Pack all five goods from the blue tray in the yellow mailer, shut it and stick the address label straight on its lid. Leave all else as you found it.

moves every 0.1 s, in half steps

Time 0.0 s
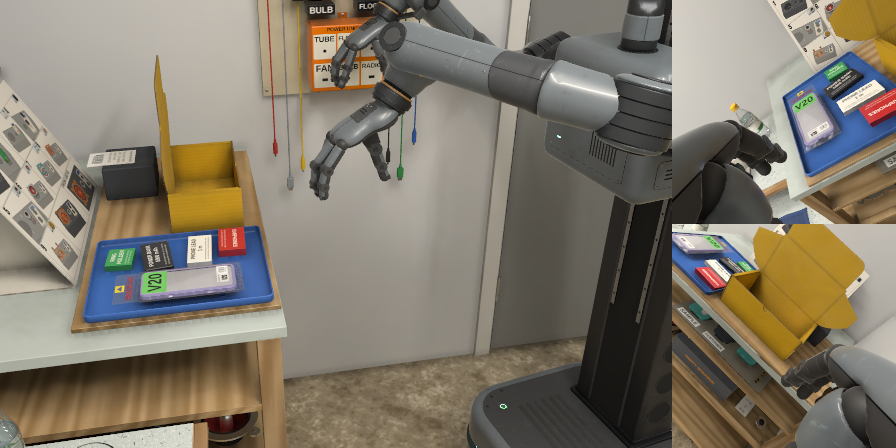C528 R514617649500600501406500465096t517487622i529606624m506607625r482607621e601623687 L505620516500600500594500535096t517513622i529394623m506393625r482393621e595574464

hold
hold
L502506505506498501500
L505514513516496498500
L510522522525494498500
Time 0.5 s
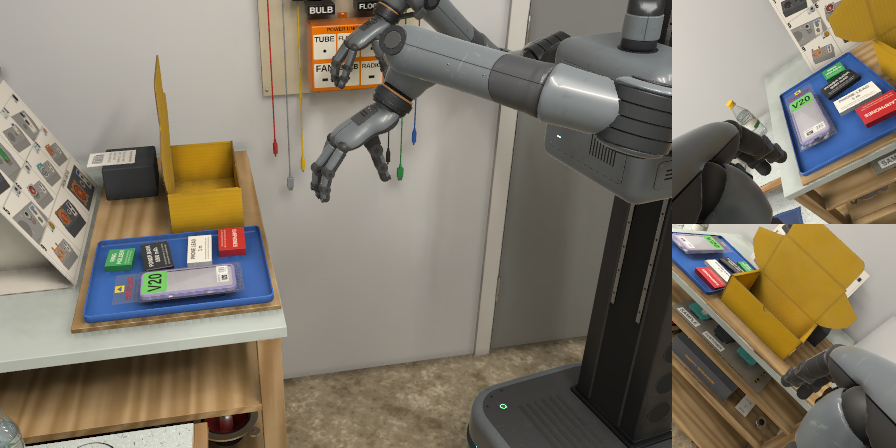C528 R514617649500600500406500465096t517487622i529606624m506607625r482607621e601623687 L506621518501600506593497536096t517513622i529394623m506393625r482393621e595575463

L513528530535490495500
L518534538544486493500
L522534544554482491500e514538478
L524528550564478488500
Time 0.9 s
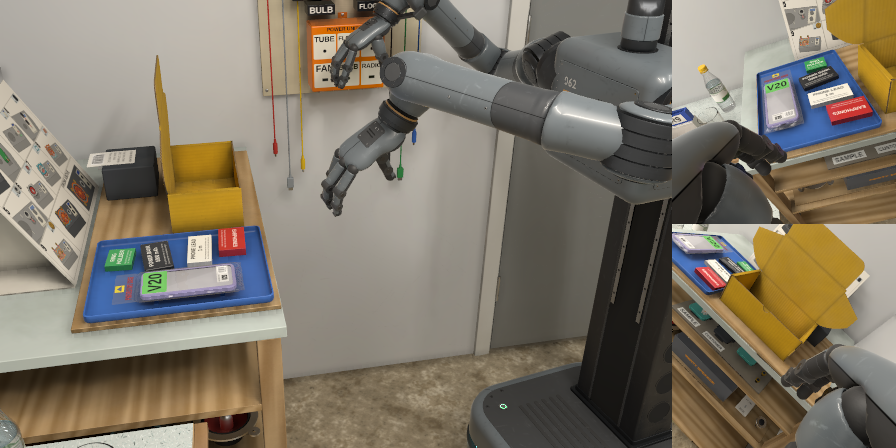C528 R514617649500600500406500465096t517487622i529606624m506607625r482607621e601623687 L509627526503595532589483541096t517513622i529394623m506393625r482393621e597583460

L526522550570470484500
L528516547579464479500
L528506542585458473500e535560469
L525494533590452467500
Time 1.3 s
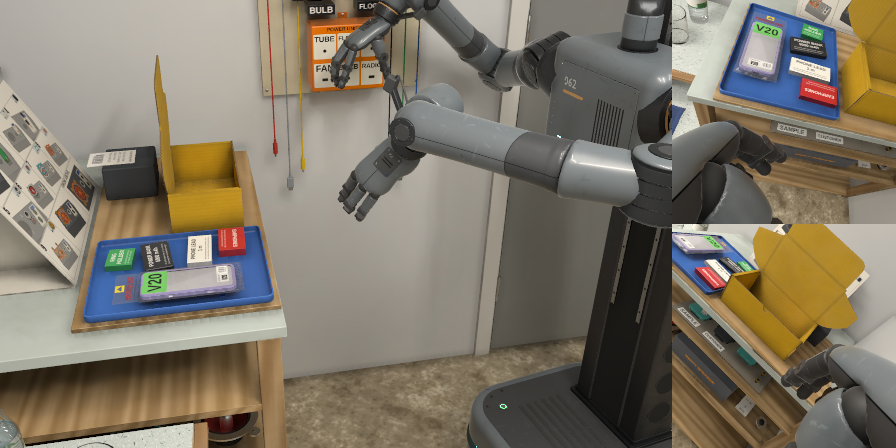C528 R514617649500600500406500465096t517487622i529606624m506607625r482607621e601623687 L515630540498557582571442541096t517513622i529394623m506393625r482393621e603595454

L518484519595446460500
L512480498598440453500
L504480476602436446500
L498484454602434439500
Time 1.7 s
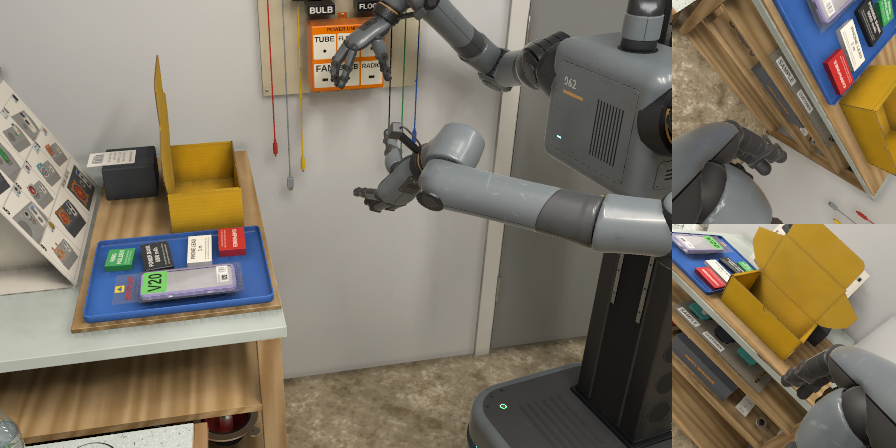C528 R514617649500600500406500465096t517487622i529606624m506607625r482607621e601623687 L517623540465494593530405505096t517513622i529394623m506393625r482393621e615609448

L497496431604434436500
L496510413605432432500
L498528397607430428500
L505548387606430426500
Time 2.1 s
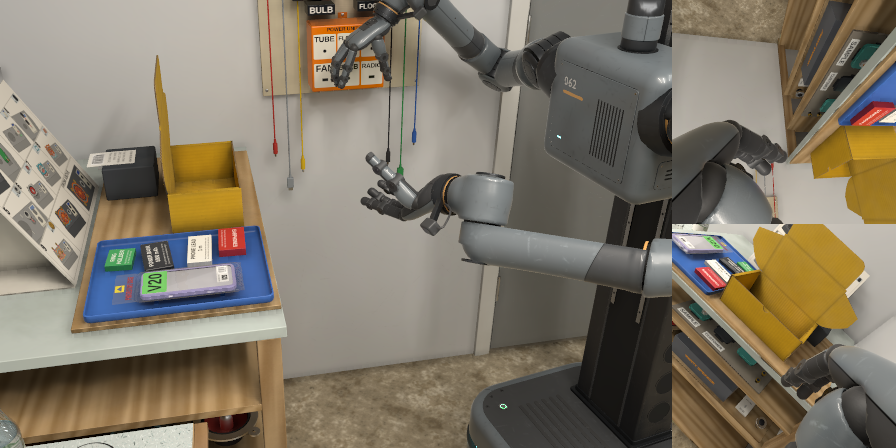C528 R514617649500600500406500465096t517487622i529606624m506607625r482607621e601623687 L514624520415470543496422437096t517513622i529394623m506393625r482393621e632620445

L517570383605430427500
L532586385602430429500
L546600392597430431500
L559608403594430434500
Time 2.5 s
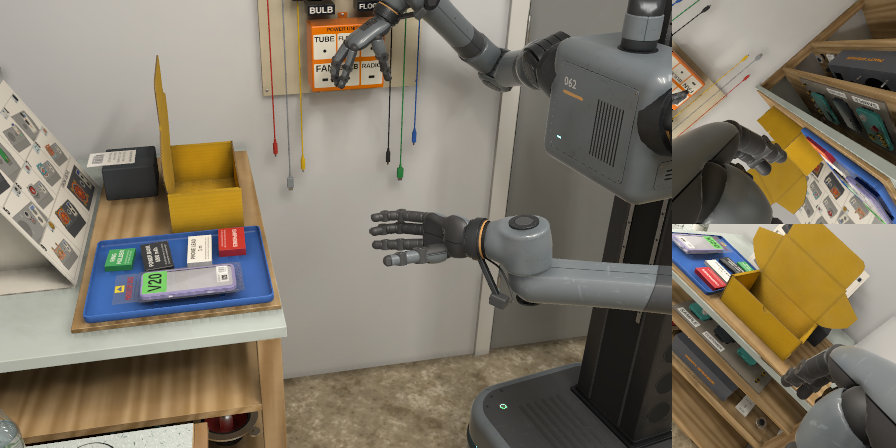C528 R514617649500600500406500465096t517487622i529606624m506607625r482607621e601623687 L520644493403515483515487402096t517513622i529394623m506393625r482393621e651624445

L570612417588430437500
L582612431582432441500
L591608445576434445500e563488510
L596600458568436449500e555482508
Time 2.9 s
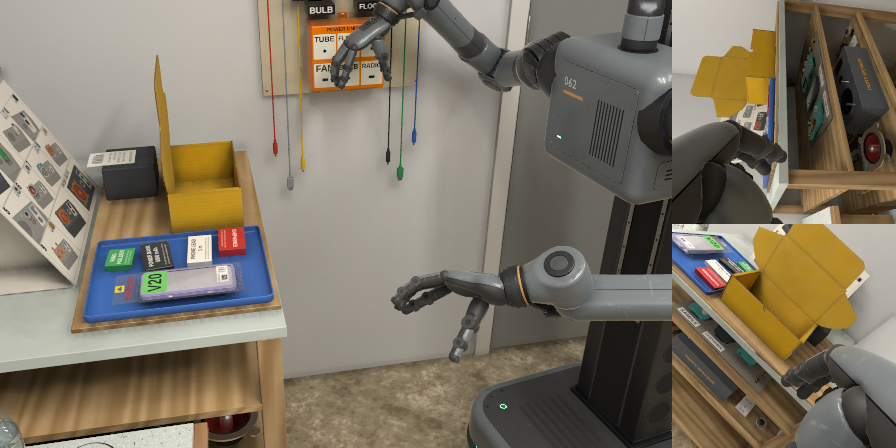C528 R514617649500600500406500465096t517487622i529606624m506607625r482607621e601623687 L536667478431565467559524423096t517513622i529394623m506393625r482393621e666623448

L596590469558438451500
L594580479549444456500
L589566490543450462500
L580556495536454466500
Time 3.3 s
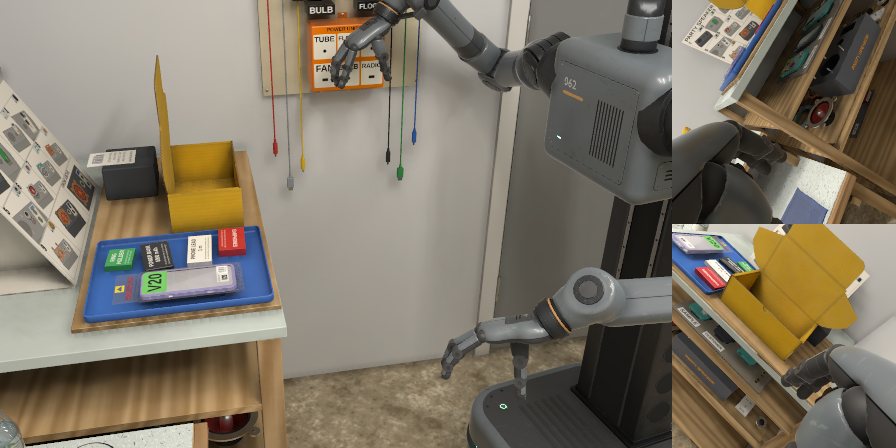C528 R514617649500600500406500465096t517487622i529606624m506607625r482607621e601623687 L561689473477596483595518473096t517513622i529394623m506393625r482393621e676620450

L570544499528462471500
L558534501521470476500
L542524503515476480500
L527516503510484487500
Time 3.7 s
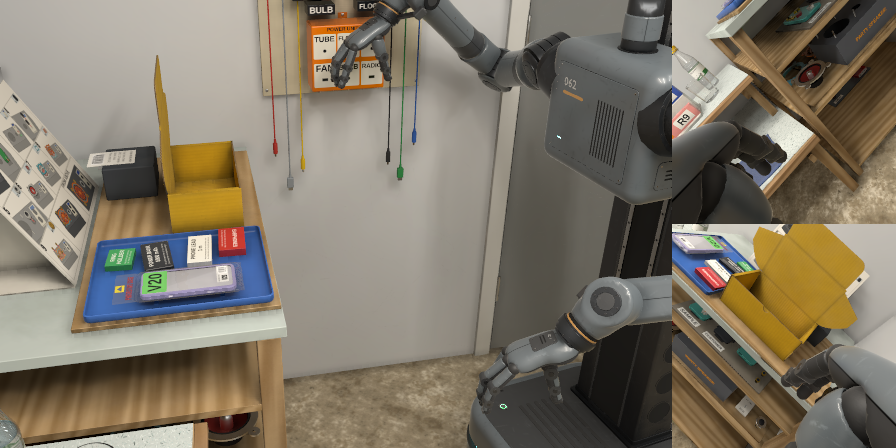C528 R514617649500600501406500465096t517487622i529606624m506607625r482607621e601623687 L574697473498600498600502500096t517513622i529394623m506393625r482393621e680617451

L514508502
L504502500501498498500
hold
hold
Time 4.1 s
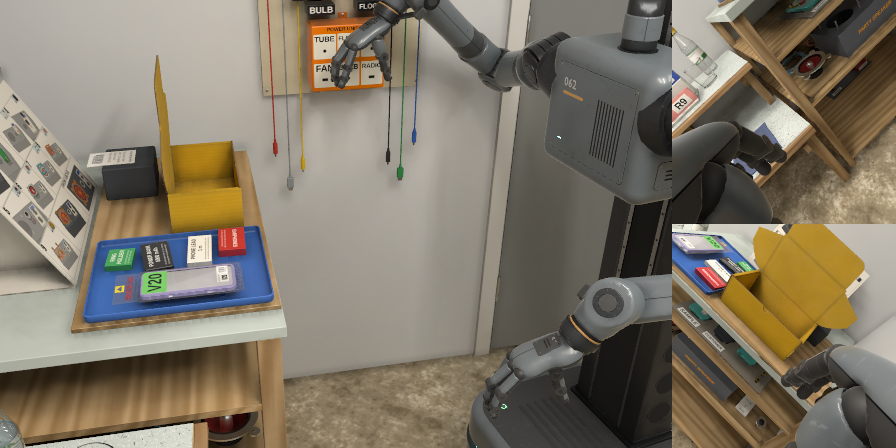C528 R514617649500600501406500465096t517487622i529606624m506607625r482607621e601623687 L576698473500600500600500503096t517513622i529394623m506393625r482393621e681617451

hold
R500502500
R496514498
R491532496499500497500e501514494
R486550492500498496500e498524490
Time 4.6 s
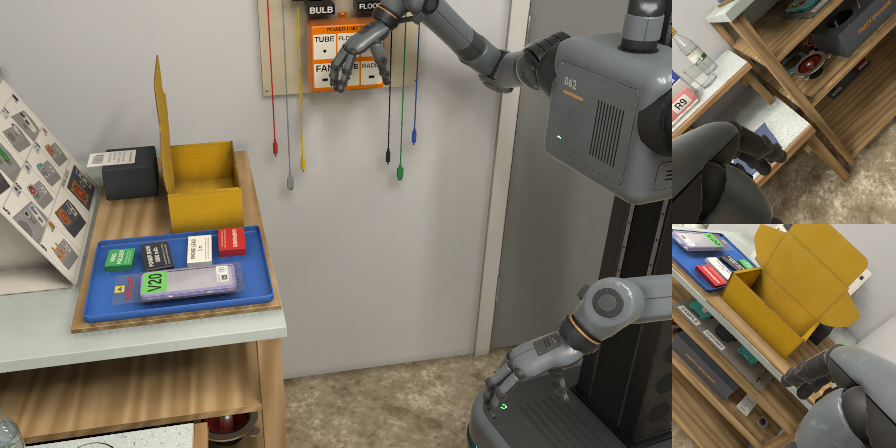C528 R514620649501600500406501465096t517487622i529606624m506607625r482607621e601625686 L576698473501600500600500503096t517513622i529394623m506393625r482393621e681617451

R484568487501498494500e499532487
R483584478501496494500e501540483
R484596467502494494500e501546478
R488608456502492494500e501552472
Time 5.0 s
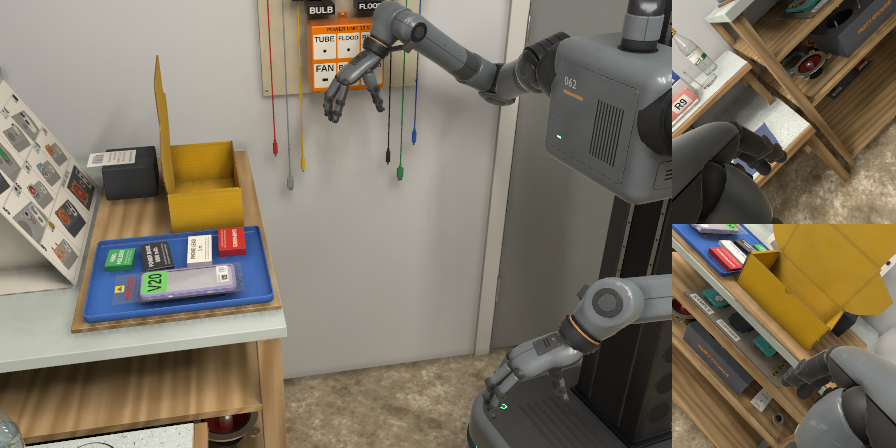C528 R510638644506600501408506462096t517487622i529606623m506607625r482607621e601633683 L576698473500600500600500503096t517513622i529394623m506393625r482393621e681617451

R494612439500488496500e502556466
R499614421500484496500e501558461
R507612407501482498500e498556458
R515604393500478500500e500556454
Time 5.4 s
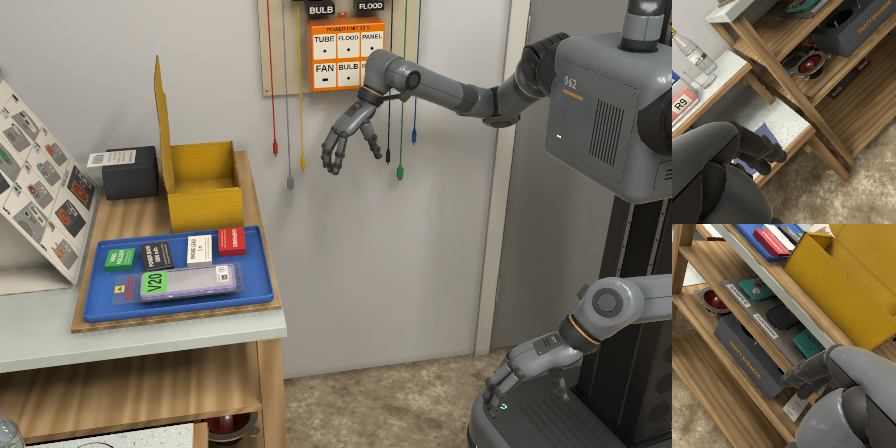C528 R509660631509600502412509454096t517487622i529606623m506607625r482607621e601645675 L576698473501600500600499503096t517513622i529394623m506393625r482393621e681617451

R524592382499474502500e499552452
R531580376498474504500e502546451
R536566376498474506500e502542451
R539550379496474505500e501538452
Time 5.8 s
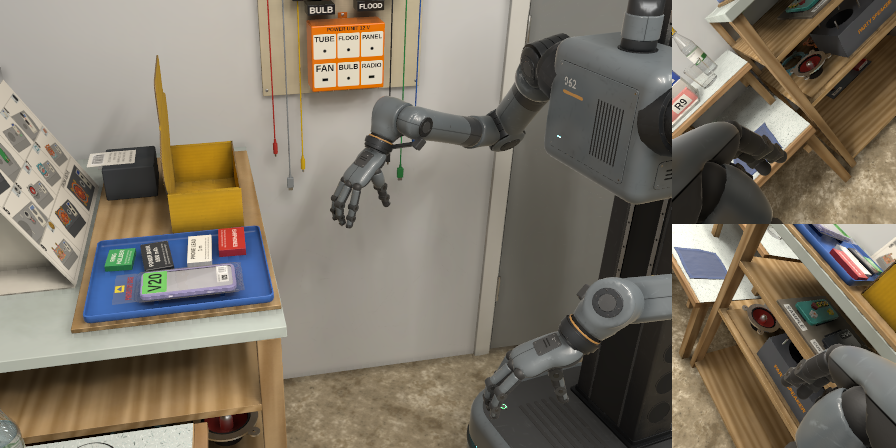C528 R516681602507600504423507436096t517487622i529606623m506607625r482607621e601656664 L576698473501600500600499503096t517513622i529394623m506393625r482393621e681617451

R541536389495474507500e501532457
R539524404495478507500e502526464
R534514421495482507500e502518470
R528508440496486505500e502512479
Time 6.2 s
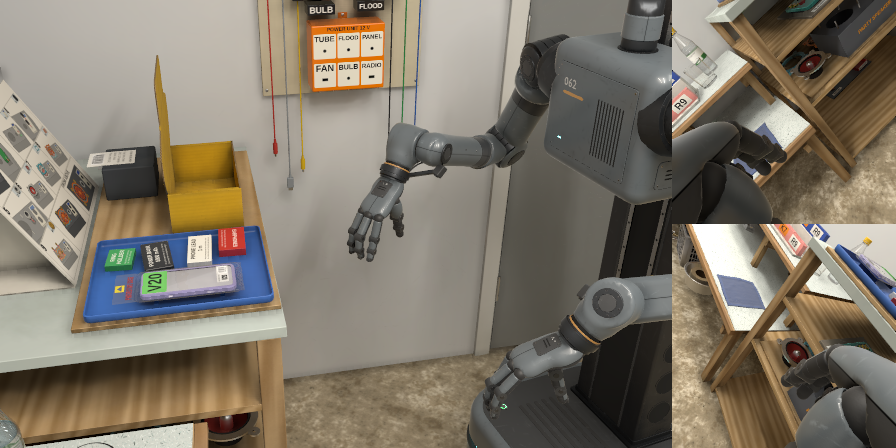C528 R524687580501600502435502424096t517487622i529606623m506607625r482607621e601662656 L576698473501600500600499503096t517513622i529394623m506393625r482393621e681617451

R518504462497492503500e501508487
R509502484497496501500e502504494
R502500496
hold
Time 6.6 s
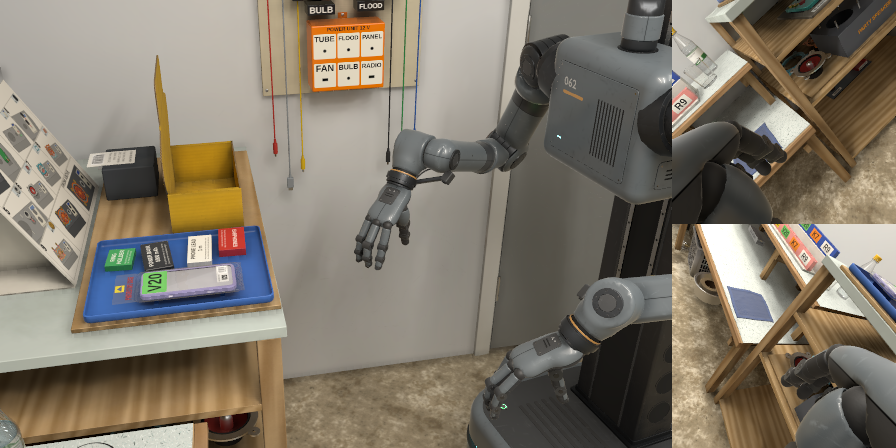C528 R526688575500600500438500421096t517487622i529606623m506607625r482607621e601663654 L576698473501600500600500503096t517513622i529394623m506393625r482393621e681617451

hold
hold
R499496502 L500494500
R499488502e500488500 L500488500e499484497
R500478500e500476500 L500480500e498476499
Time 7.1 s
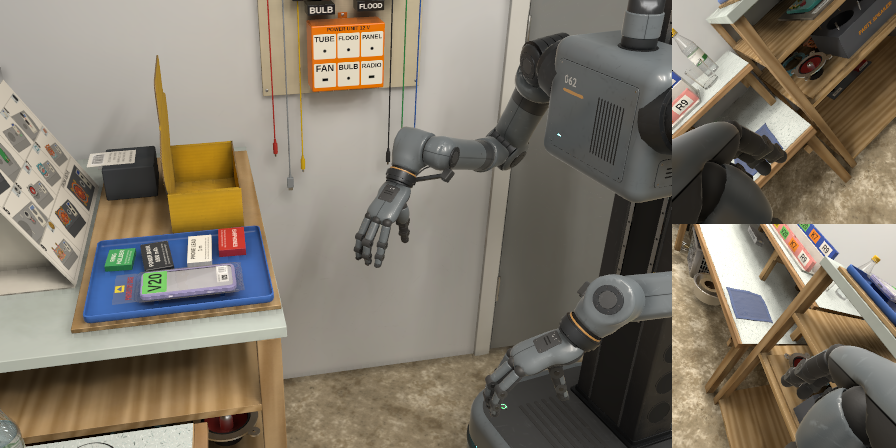C528 R526686575500600500438500421096t517487622i529606623m506607625r482607621e601662654 L576696473501600500600499503096t517513622i529394623m506393625r482393621e681615451

R500472500e502468501 L500472500e500470500
R502466501e502464501 L502464501e502464501
R500458500e500460500 L500458500e500458500
R500450500e498458499 L500452500e501452498
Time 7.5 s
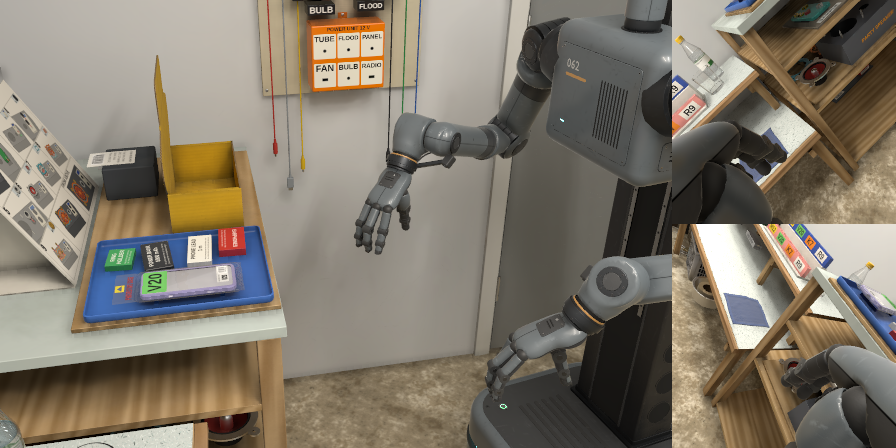C528 R526679575500600500438500422096t517487622i529606623m506607625r482607621e601654654 L576689473500600500600500503096t517513622i529394623m506393625r482393621e681607451

R500448500e496458500 L500448500e501448498
R500454500e497458501 L500452500e501454498
R500456500e498458499 L500456500e500456500
R500458500e500458500 L500458500e500458500
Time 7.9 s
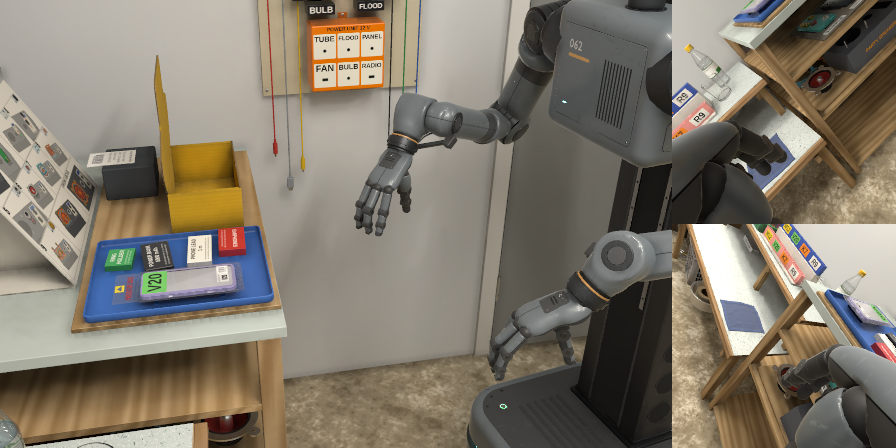C528 R526667575500600500438500422096t517487622i529606623m506607625r482607621e600645654 L576677473500600500600500503096t517513622i529394623m506393625r482393621e681597451

R500458500e500458500 L500458500e500458500
R500462500e500460500 L500462500e500462500
R500464500e500460500 L502464501e500464500
R500460500e500460500 L500460500e500460500
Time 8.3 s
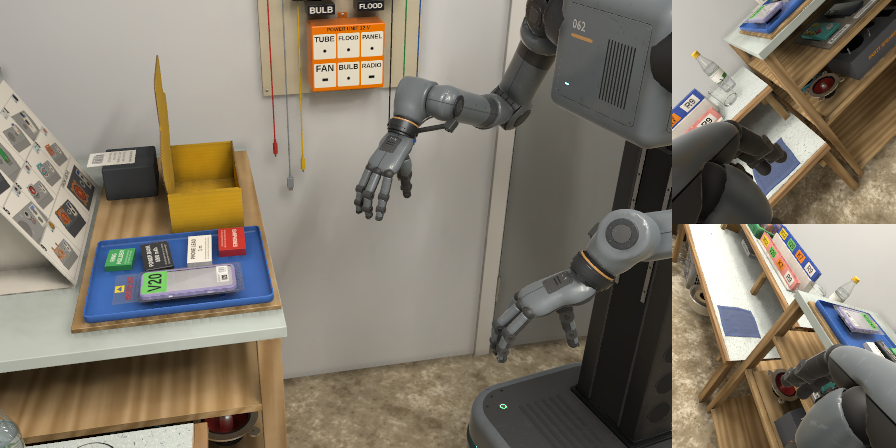C528 R526658575500600500438500421096t517487622i529606623m506607625r482607621e600636654 L576668473501600500600499503096t517513622i529394623m506393625r482393621e681588451

R500458500e501460498 L500460500e500460500
R500458500e500460500 L500458500e500458500
R500460500e500460500 L500460500e500460500
R500460500e500460500 L500460500e500460500
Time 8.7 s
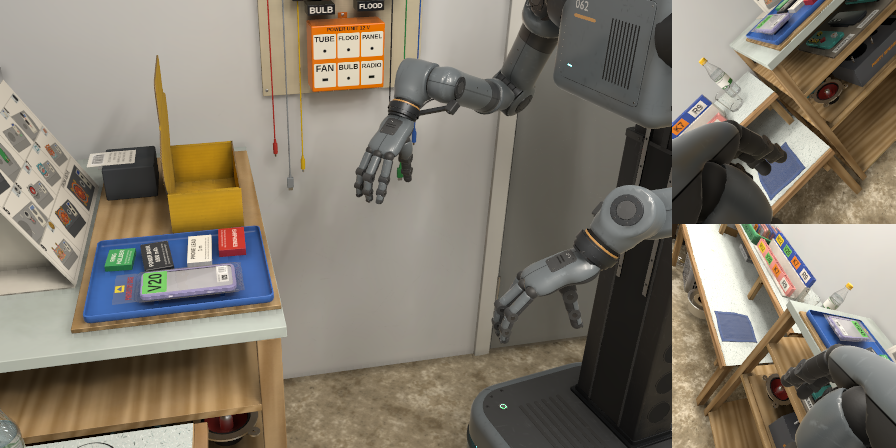C528 R526649575500600500438500422096t517487622i529606623m506607625r482607621e600627654 L576659473501600500600499503096t517513622i529394623m506393625r482393621e681579451

R500462500e500460500 L500462500e500462500
R500462500e500460500 L500462500e500462500
R500460500e500460500 L500460500e500460500
R500460500e500460500 L500460500e500460500
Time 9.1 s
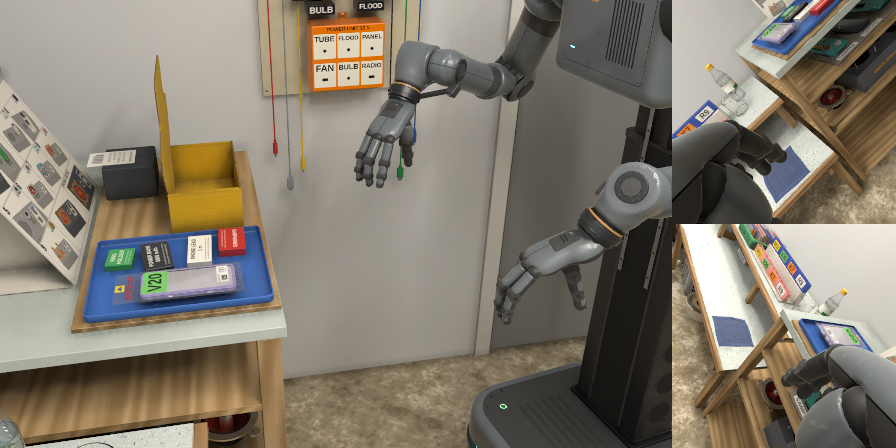C528 R526640575500600500438500421096t517487622i529606623m506607625r482607621e600618654 L576651473500600500600500503096t517513622i529394623m506393625r482393621e681570451

R500458500e500460500 L500458500e500458500
R500460500e500460500 L500460500e500460500
R500460500e500460500 L502460501e500460500
R500460500e500460500 L502460501e500460500
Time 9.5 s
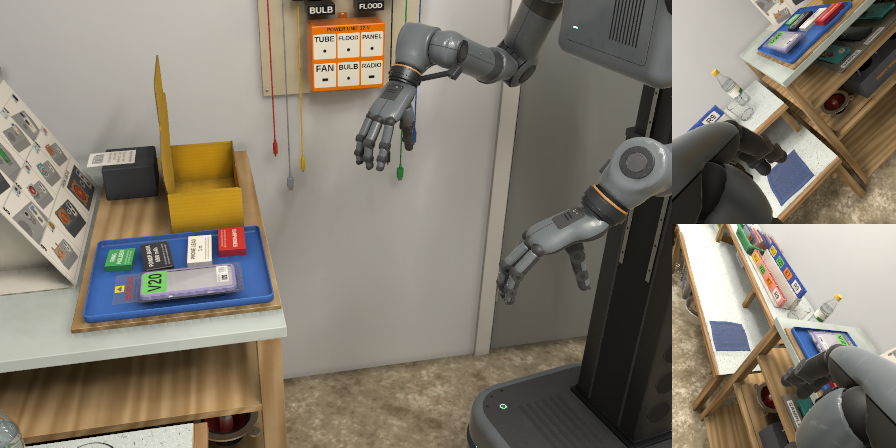C528 R526633575500600500438500422096t517487622i529606623m506607625r482607621e600609654 L576643473501600500600499503096t517513622i529394623m506393625r482393621e681561451

R500460500e500460500 L499460502e500462500
R500462500e502460501 L500462500e500464500
R500462500e502460501 L500462500e500462500
R500460500e500460500 L500460500e500458500
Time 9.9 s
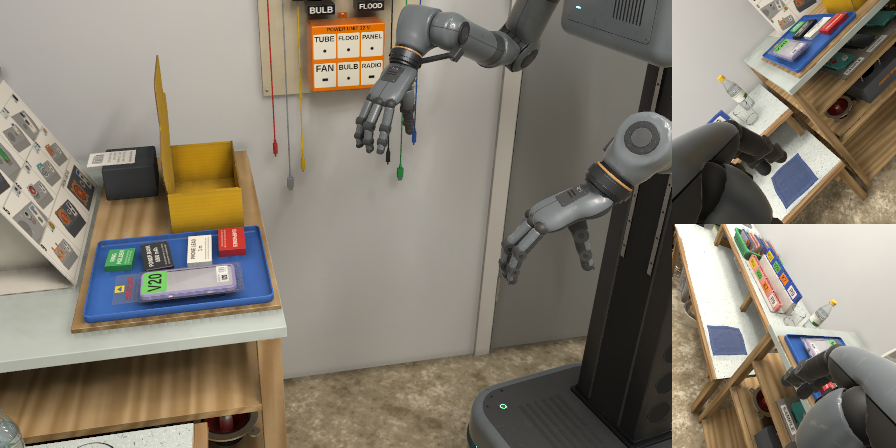C528 R526623575500600500438500422096t517487622i529606623m506607625r482607621e600600654 L576633473501600500600499503096t517513622i529394623m506393625r482393621e681553451

R500458500e500460500 L500458500e500458500
R500460500e500460500 L500458500e500460500
R500462500e502460501 L500462500e500462500
R502466501e504460500 L500468500e499466502
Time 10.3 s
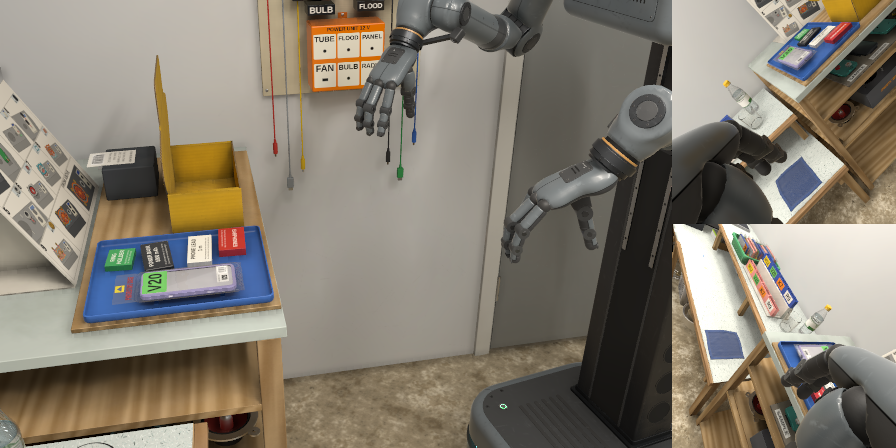C528 R526614575500600500438500422096t517487622i529606623m506607625r482607621e600592654 L576625473501600500600499503096t517513622i529394623m506393625r482393621e681544451

R502474501e504462500 L500474500e501474503
R500482500e503474499 L500482500e501482503
L500490500
hold
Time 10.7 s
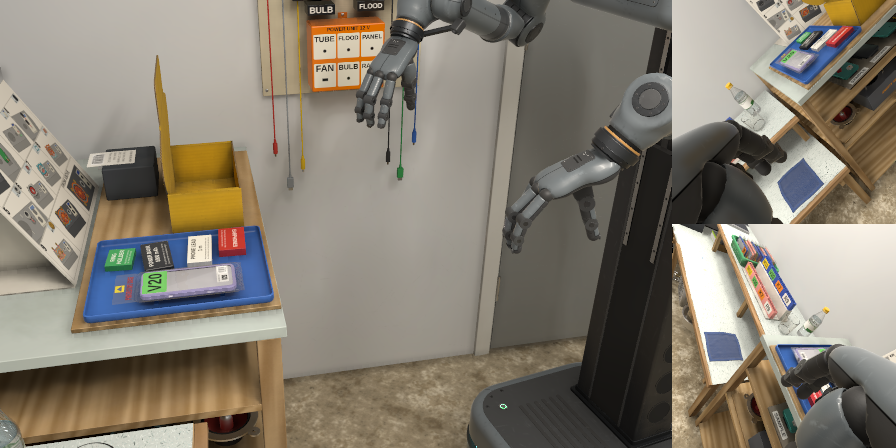C528 R526611575500600500438500421096t517487622i529606623m506607625r482607621e601586654 L576622473500600500600500503096t517513622i529394623m506393625r482393621e681540451

R500498500
hold
hold
hold
B503500499
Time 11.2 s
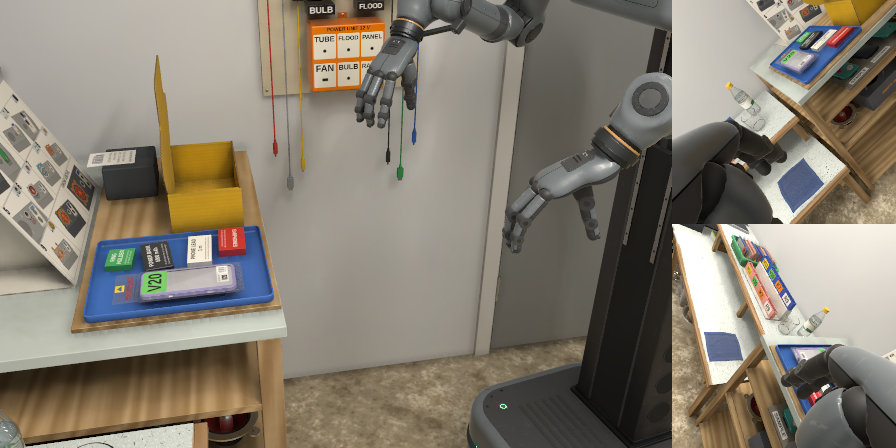C528 R526611575500600500438500422096t517487622i529606623m506607625r482607621e601586654 L576621473501600500600500503096t517513622i529394623m506393625r482393621e681540451

B510500497
B521500493
B533500488
B543499484
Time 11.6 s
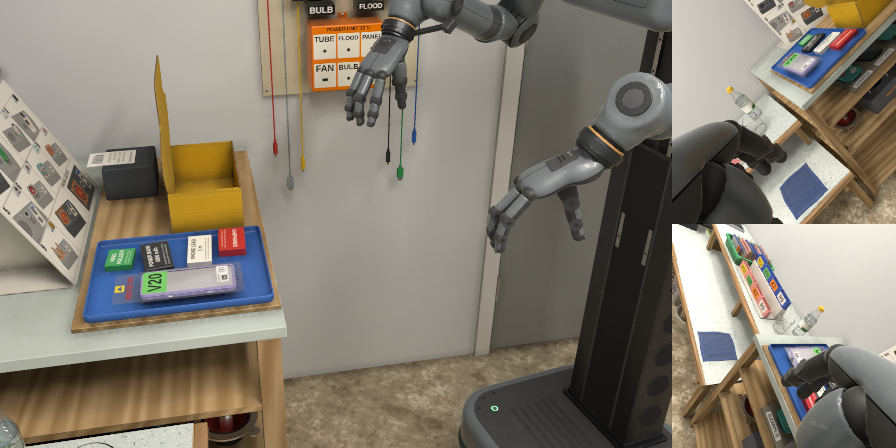C528 R519610574499600500437499423096t517487622i529606623m506607625r482607621e594586652 L568621472500600500600500502096t517513622i529394623m506393625r482393621e671540447

B551499481
B557499480
R499500502 L497500501 B563499480
B565499478
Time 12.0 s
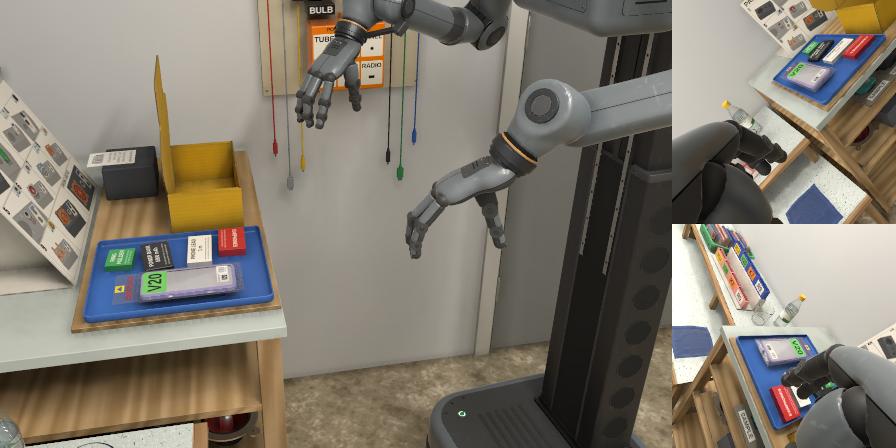C528 R495611574500600500432500427096t517487622i529606623m506607625r482607621e576586647 L538621469500600500600500495096t517513622i529394623m506393625r482393621e640540438

B566498477
B565498478
B562499480
B556499483
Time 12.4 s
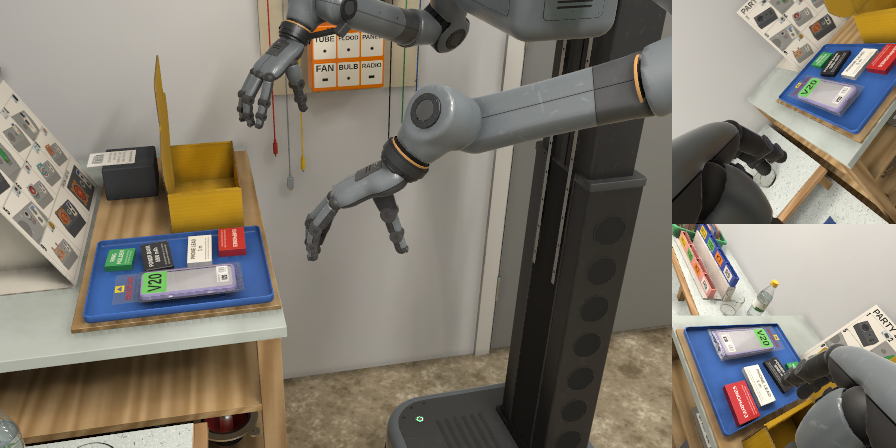C528 R468611575500600500427500431096t517487622i529606623m506607625r482607621e554586642 L503622467501600500599499489096t517513622i529394623m506393625r482393621e604540430

B549499483
B540499486
B530499491
B519500495
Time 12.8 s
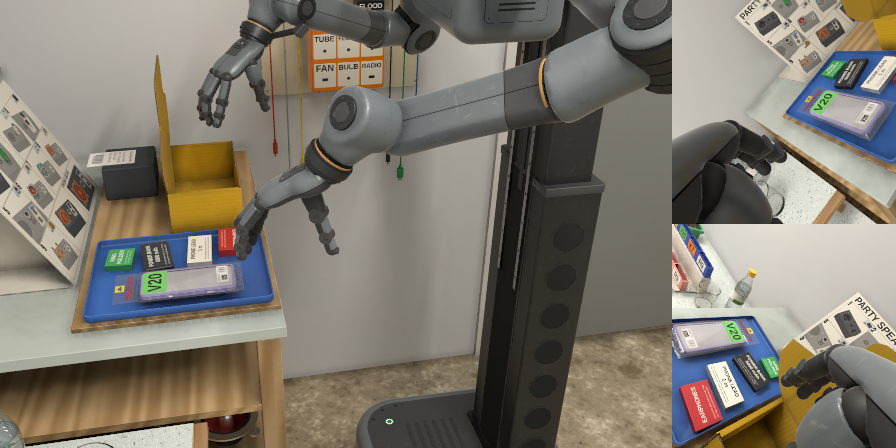C528 R451611576500600500424500435096t517487622i529606623m506607625r482607621e541586640 L481622467501600500599499484096t517513622i529394623m506393625r482393621e580540425

B509500498
R506496501 B502500493
B500500481
B502500465
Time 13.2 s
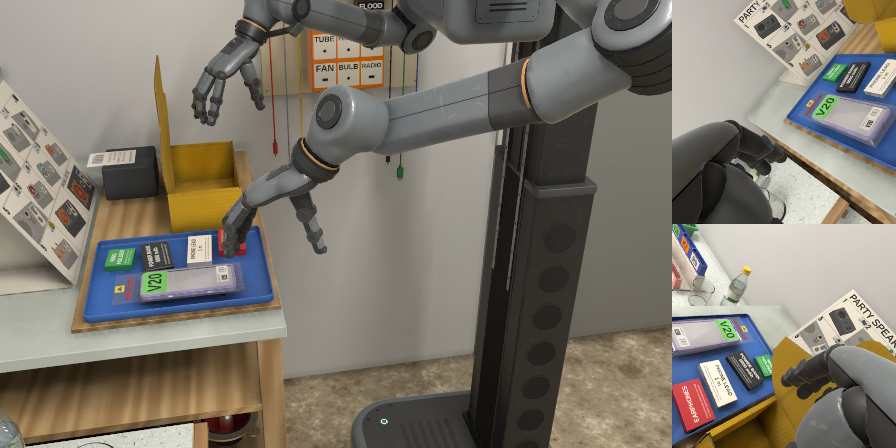C528 R450611577500600500424500436096t517487622i529606623m506607625r482607621e540586640 L479622468501600500599499483096t517513622i529394623m506393625r482393621e575540425

R498502504 L497500503 B504500450
B505499440
B505499433
L501498503 B505499429
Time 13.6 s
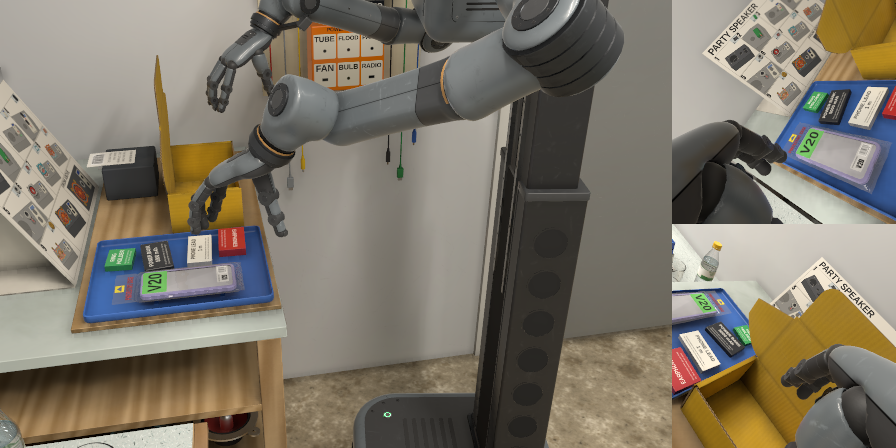C528 R454611598500600500413500450096t517487622i529606623m506607625r482607621e554586643 L463622485500600500594499466096t517513622i529394623m506393625r482393621e552540425

B505499428
R504498502 B505499429
L500500500 B504499434
B504499441
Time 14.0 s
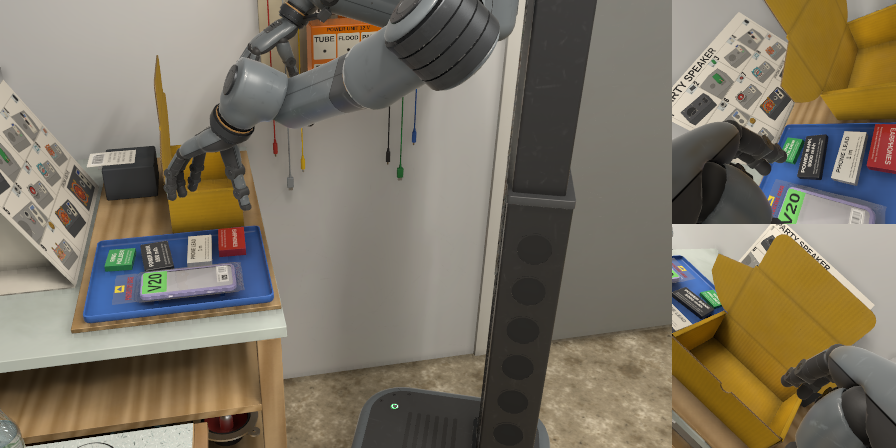C528 R465611621500600500405500470096t517487622i529606623m506607625r482607621e572586644 L449621509500600499584500446096t517513622i529394623m506393625r482393621e523540431

B504499452
R501498498 B503499464
B501500479
R500498496 L502500496 B500500492
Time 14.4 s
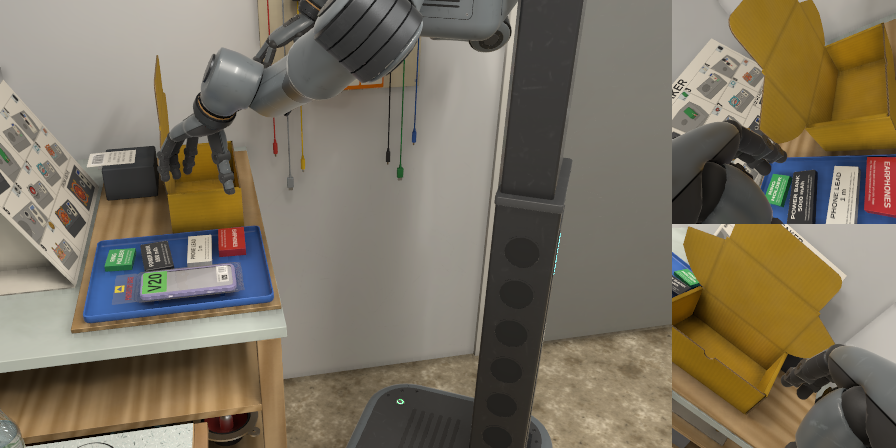C528 R473611633500600500402500482096t517487622i529606623m506607625r482607621e581586643 L444621523500600499577499437096t517513622i529394623m506393625r482393621e508540437

L502500494
R499500497
hold
hold
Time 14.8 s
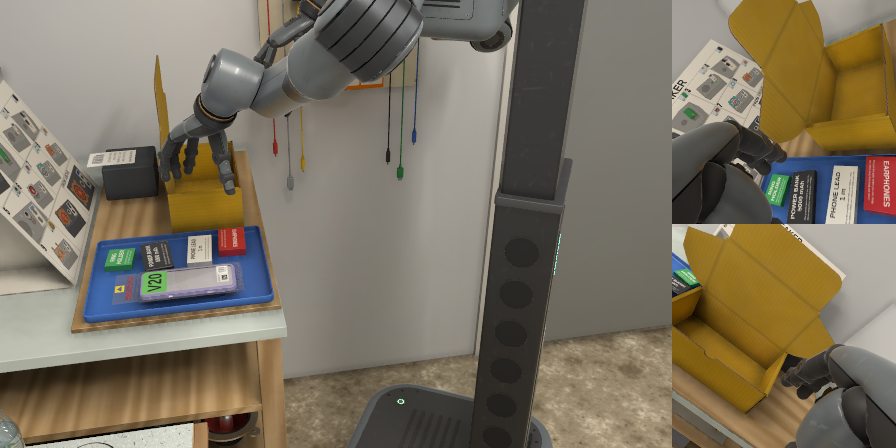C528 R473611632500600500402500482096t517487622i529606623m506607625r482607621e581586642 L444621522500600499577500437096t517513622i529394623m506393625r482393621e508540437

hold
hold
hold
Rt500503501i500497501m500497500r500497500 L479522504501478503500t500497501i500503501m500503500r500503500
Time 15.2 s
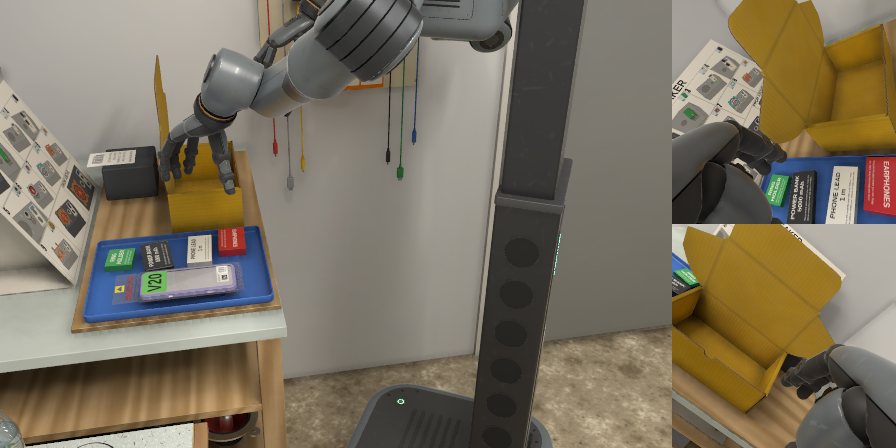C528 R473611632500600500402500482096t517487622i529606623m506607625r482607621e581586642 L444621522500600499577499437096t517513622i529394623m506393625r482393621e508540437

Rt500508502i499492501m500491500r501491500 L459544509501456503500t500492502i499508501m500509500r501509500
Rt500511501i499489501m500488500r501488500 L453554513501448503500t500489501i499511501m500512500r501512500
Rt500511501i499488500m500488500r501489500 L452554514500448504500t500489501i499512500m500512500r501512500
Rt500511500i499489500m500488500r501488500 L454552515500448504500t500489500i499511500m500512500r501512500
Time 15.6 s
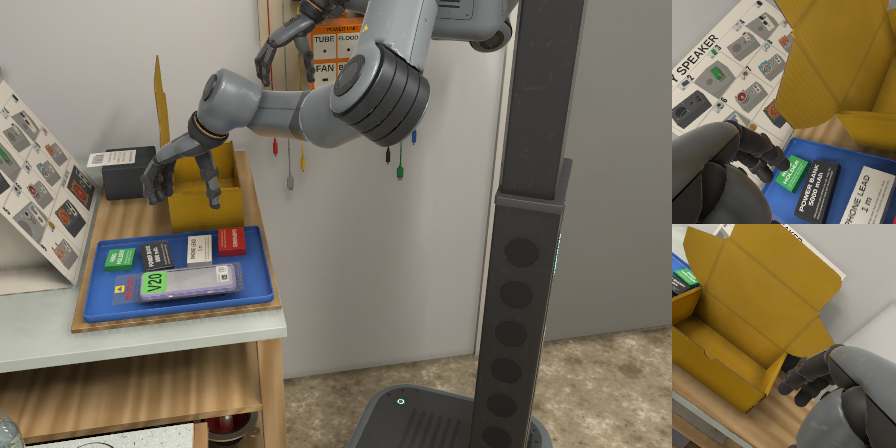C528 R473611632500600500402500482079t517499624i528594625m506595625r483594621e581586642 L434632525498600500595502468079t517501624i528406625m506405625r483406621e512564447

Rt500511500i499489500m500488500r501488500 L455552513499446506500t500498500i500501500m500501500r501506500
Rt500511500i499488500m500488500r501488500 L453552513499446506500t500488500i500505500m500503500r500505500e497576579
Rt500511500i499489500m500488500r501488500 L453552513500448504500t500499500i500502500m500503500r500502500e487562581
Rt500510500i499494500m500490500r501494500 L455552513500448504500t500497500i500504500m500505500r500502500e484554582
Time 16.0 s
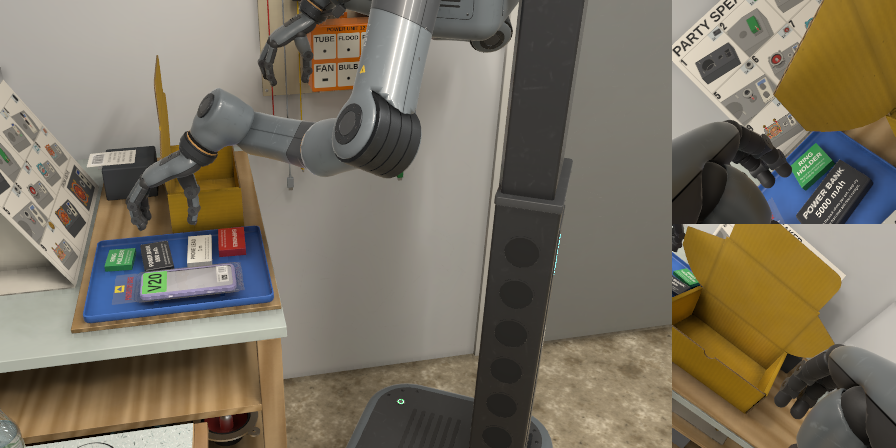C528 R473611632500600500402500482051t517512624i526579625m506579625r485579621e581586642 L424643527496600499600504507064t517492624i527413625m506411625r484413621e512581464

Rt500509500i500495500m500495500r500495500 L460552511500450504500t500494500i500504500m500502500
Rt500502500i500496500r500497500 L471556507500466504500t501477497i499512499m500505499r500501500
Rt501515497i499488498m500494499r500497500 L483556504501486503500t500501500i500501500m500501500
Rt500502500i500499500m500499500 L496536500499496502500t500507500i500497500
